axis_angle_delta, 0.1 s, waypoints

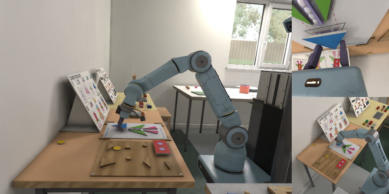R 633 -10 28, 35 -3 -94, -2 100 -4, 49. Base. Camera 571 870 349, -7 -98 -19, -100 6 6

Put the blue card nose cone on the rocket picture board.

position: 0.0 0.1 -0.4; rotation: -0.16 -0.98 0.08 0.1; gripper: 4.3
base: -0.1 0.0 0.0
